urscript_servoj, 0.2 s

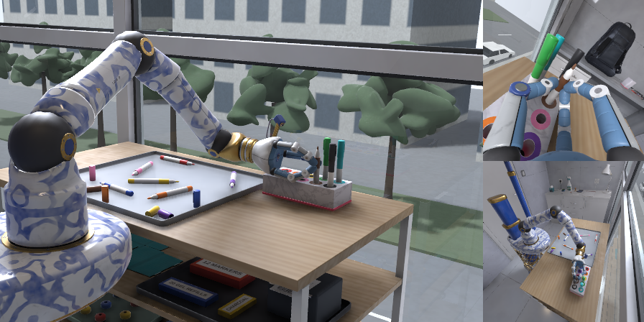R joints -28 61 -25 87 -76 68 -128, 647 -134 877, 30 -95 -7, -95 -31 1, 6, tips 0 -17 145, 5 6 143, -6 6 143. Torso joints 428. Base. Camera -383 -937 1222, 68 69 -25, 71 -70 2
servoj([-0.4970, 1.0609, -0.4388, 1.5193, -1.3339, 1.1809, -2.2254])
rq_move(244)
set_thumb([0.000, -0.017, 0.145])
set_index([0.005, 0.006, 0.143])
set_middle([-0.006, 0.006, 0.143])
set_torso([0.428])
set_base([0.000, 0.000, 0.0000])

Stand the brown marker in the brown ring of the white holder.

servoj([-0.4999, 1.0578, -0.4384, 1.5228, -1.3338, 1.1822, -2.2251])
rq_move(255)
set_thumb([0.000, -0.004, 0.138])
set_index([-0.004, -0.002, 0.135])
set_middle([0.004, -0.002, 0.135])
